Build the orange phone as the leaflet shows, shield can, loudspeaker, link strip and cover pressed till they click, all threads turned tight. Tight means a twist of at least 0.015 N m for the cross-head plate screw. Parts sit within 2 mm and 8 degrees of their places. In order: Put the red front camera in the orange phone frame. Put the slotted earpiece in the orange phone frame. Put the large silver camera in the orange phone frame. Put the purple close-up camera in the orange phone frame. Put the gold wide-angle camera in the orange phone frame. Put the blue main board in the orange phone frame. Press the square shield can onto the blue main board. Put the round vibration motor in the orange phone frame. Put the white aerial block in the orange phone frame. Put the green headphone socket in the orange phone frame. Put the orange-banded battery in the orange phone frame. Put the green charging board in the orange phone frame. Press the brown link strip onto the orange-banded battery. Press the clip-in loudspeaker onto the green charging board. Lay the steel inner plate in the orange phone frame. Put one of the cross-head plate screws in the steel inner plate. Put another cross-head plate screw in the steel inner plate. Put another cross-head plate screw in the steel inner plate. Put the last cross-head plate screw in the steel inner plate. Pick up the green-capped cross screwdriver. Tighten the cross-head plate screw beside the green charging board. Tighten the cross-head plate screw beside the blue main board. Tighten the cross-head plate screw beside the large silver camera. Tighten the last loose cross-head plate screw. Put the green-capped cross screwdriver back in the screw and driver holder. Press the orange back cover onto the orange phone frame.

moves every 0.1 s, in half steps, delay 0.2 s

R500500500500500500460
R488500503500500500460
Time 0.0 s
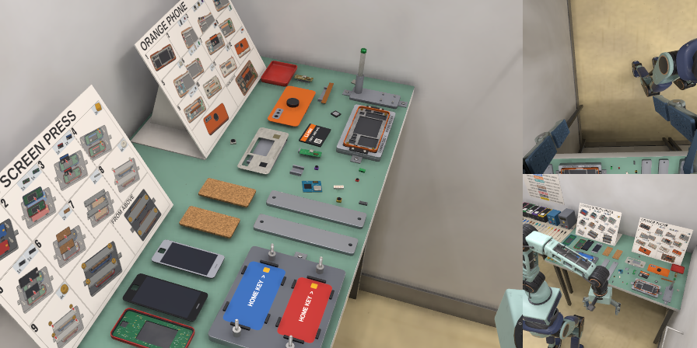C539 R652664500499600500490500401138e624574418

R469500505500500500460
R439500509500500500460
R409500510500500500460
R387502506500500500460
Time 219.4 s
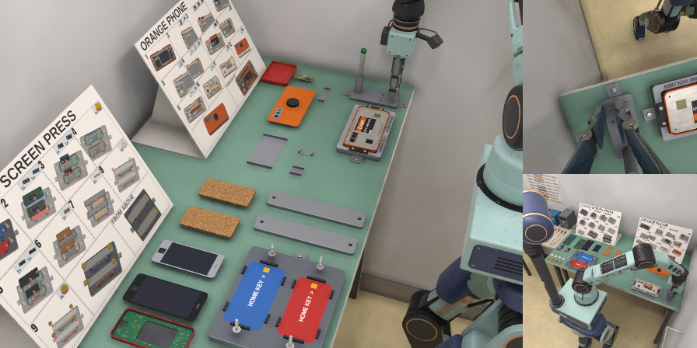C539 R589722605499600501465501406018e620595544

R500498500
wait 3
R500500500500500500482
hold
hold
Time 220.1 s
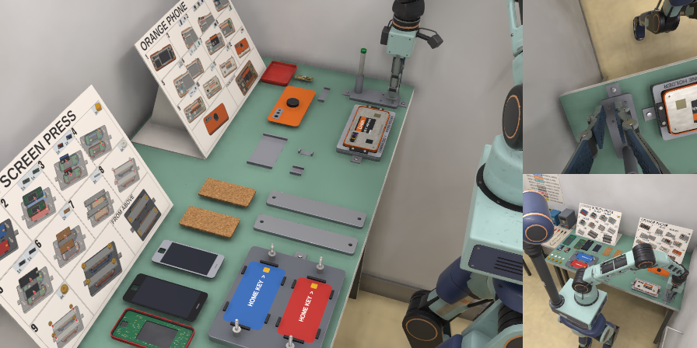C539 R589721605499600501465501406018e620595543

hold
hold
hold
hold
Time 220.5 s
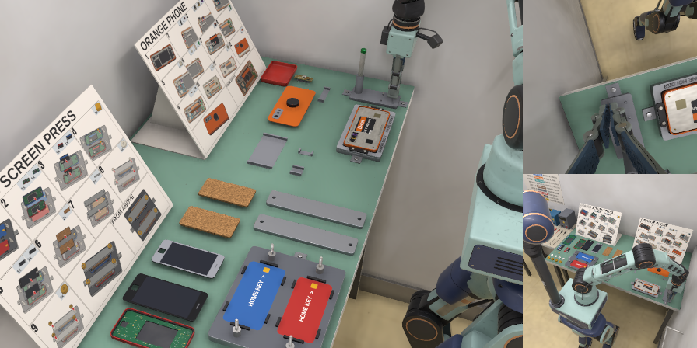C539 R589721605499600501465501406004e620595543

R498484498
R491468493
R468462475
R442468457
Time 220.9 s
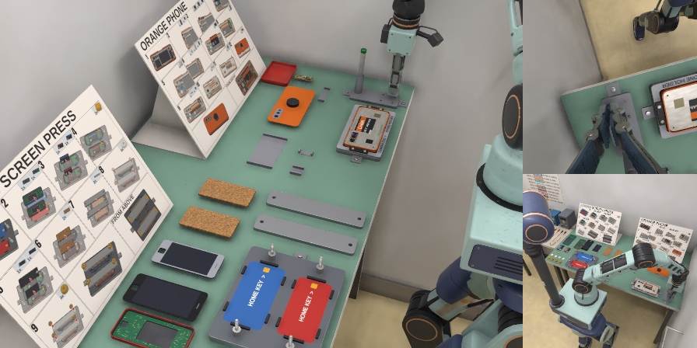C539 R588719605499600501465501406003e620594543

R421480441e466474477
R414494434498500500500
R429510443
R447518461
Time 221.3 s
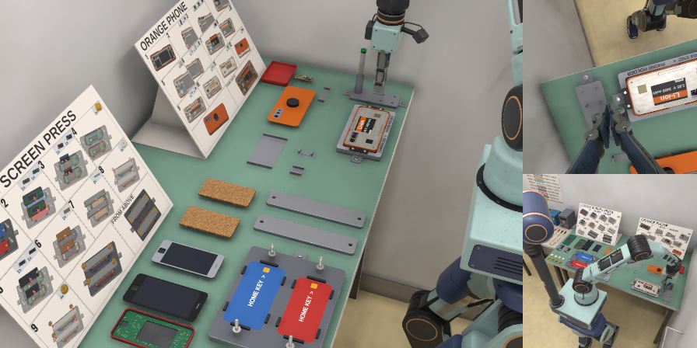C539 R575713594499600501465501406003e615588538

R474522482
R491522493
R500514498
R502504500500498500500
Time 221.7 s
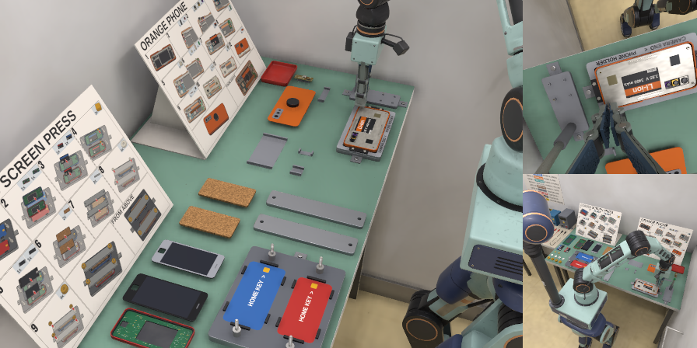C539 R565717587499600500465500406003e608588537

hold
R500500500
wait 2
R500500498
hold
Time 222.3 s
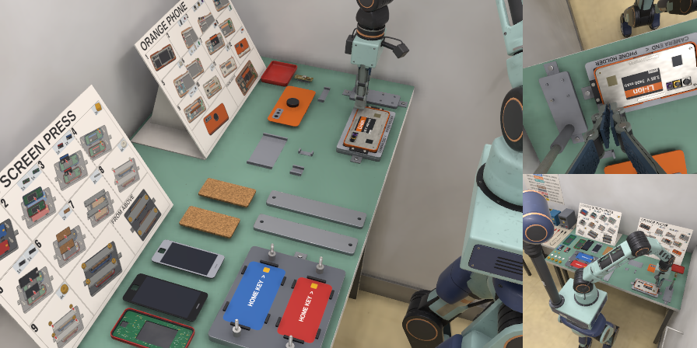C539 R565718587499600500466500406003e607589537

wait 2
R500502500
R500504500
R500504500
R500504500
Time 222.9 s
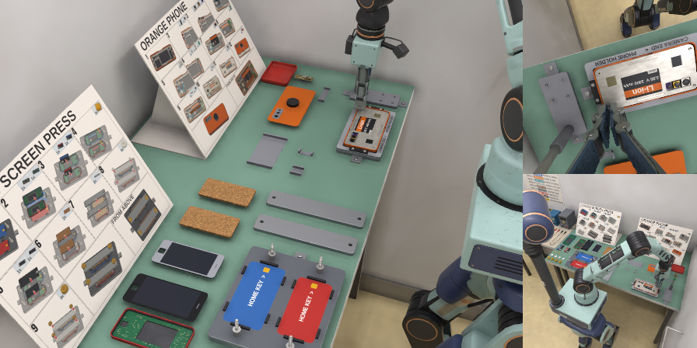C539 R565718587499600500466500406003e607589537

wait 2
R500500500
R500498500
hold
R500498500
hold
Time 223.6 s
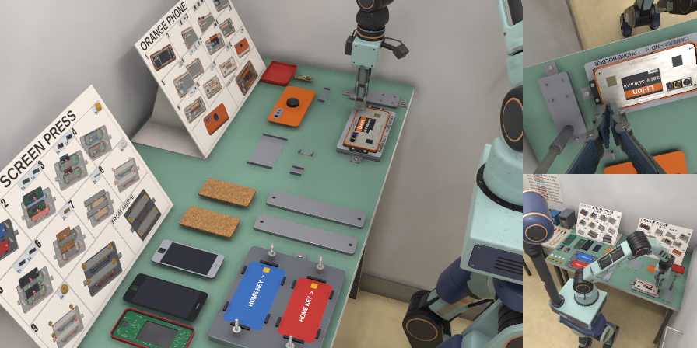C539 R565719587499600500466500406003e607589537

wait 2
R500502500
hold
R500504500
R500504500
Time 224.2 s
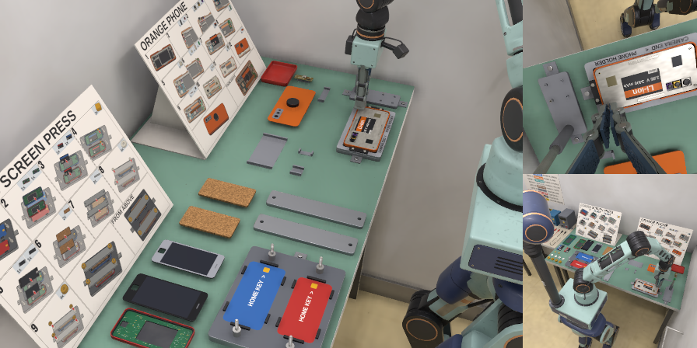C539 R565719587499600500466500406003e607589537

hold
hold
R500502500
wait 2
R500502500500500500510
R500502500500500500503
R500500500
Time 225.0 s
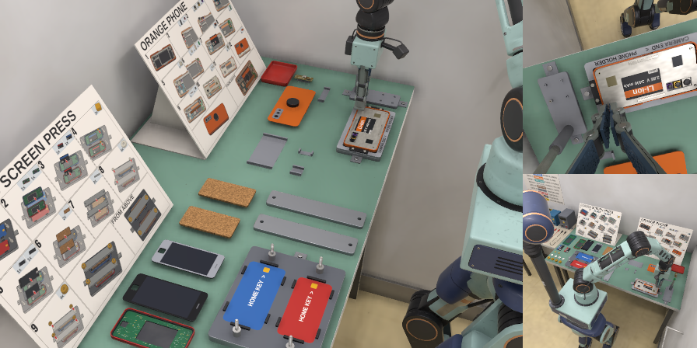C539 R565719587499600500466500406003e607589537

R500496500
R500490500
R500490500
R500498500500500500492
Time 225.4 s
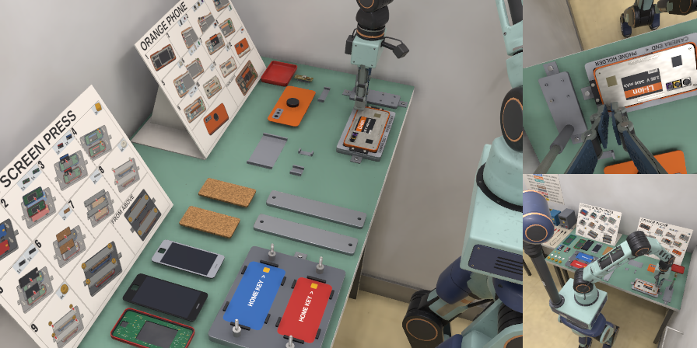C539 R565718587499600500466500406008e607589537

R500504500
R500508500
R500510500
R500508500
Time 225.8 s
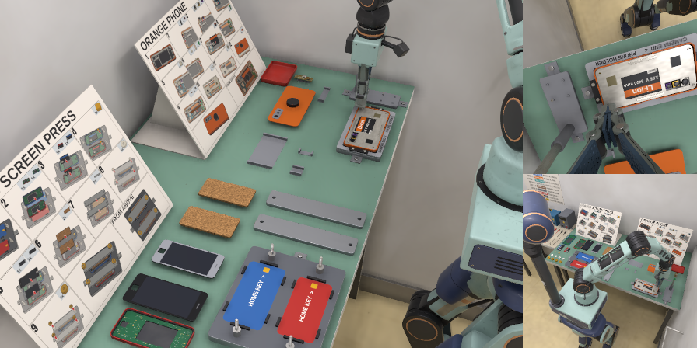C539 R565718587499600500466500406000e607588537

R500504500
hold
hold
R506492503500500500506
R516480505
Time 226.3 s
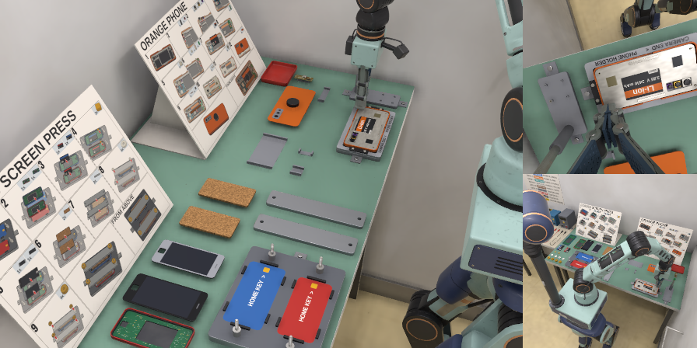C539 R565719587499600500466500406000e607589537

R540476520
R563482538
R565498564500502502500
R553510583
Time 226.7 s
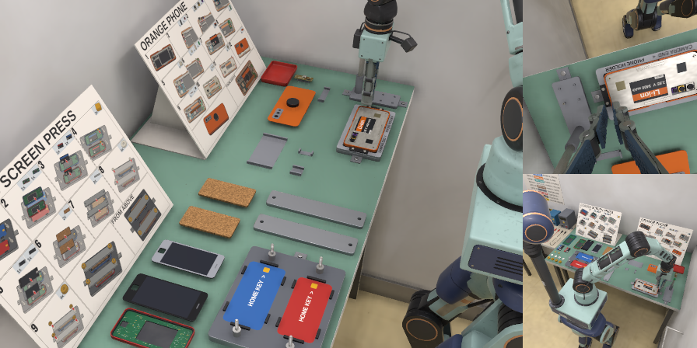C539 R571715590499600501466500406012e610587536

R532520573
R513526553500500500500
R502526526
R499522510
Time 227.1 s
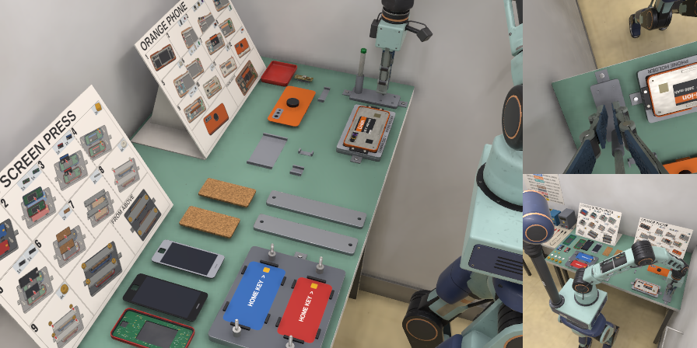C539 R581717605498600500465499406012e617594542

R498516502
R498512500
hold
hold
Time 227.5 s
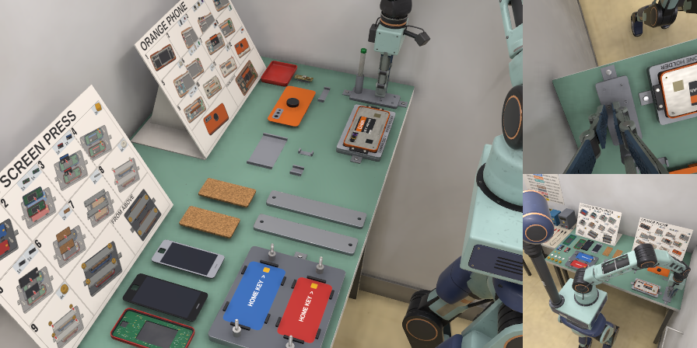C539 R581722608498600500465499406012e616599546

R500502498
R502500498
hold
hold
hold
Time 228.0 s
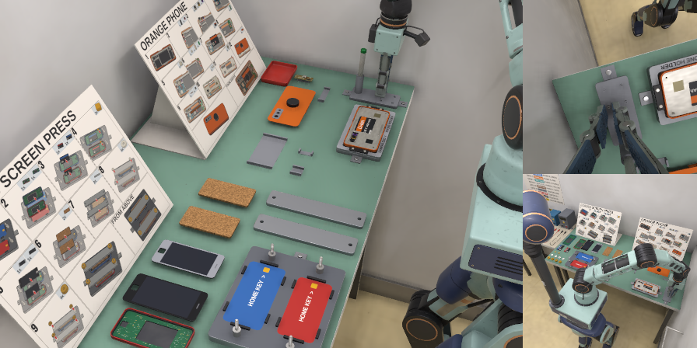C539 R581722608498600500465500406012e616598546

R500498500
hold
hold
hold
hold
